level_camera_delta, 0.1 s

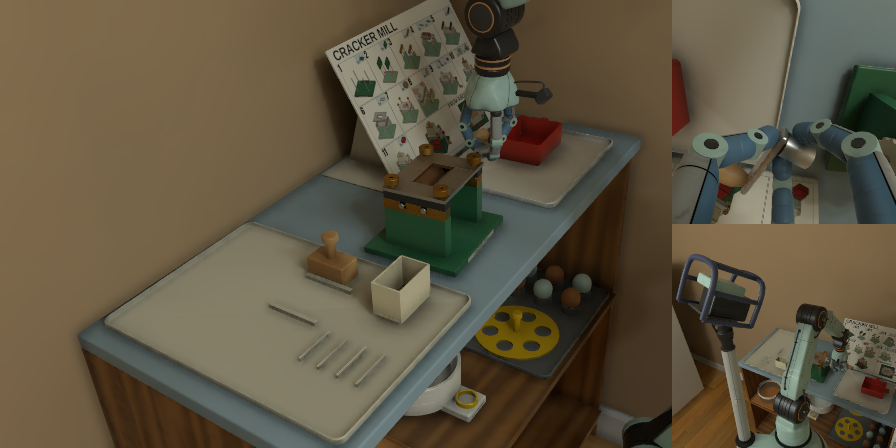R 221 617 1241, -1 100 4, -84 1 -54, 16, tips 0 -13 145, 16 8 145, -16 7 146. Base. Camera 713, -5 52 86, 100 9 0

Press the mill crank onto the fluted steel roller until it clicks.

R492495494502470499485t500516491i475488484m525488483 B500500500
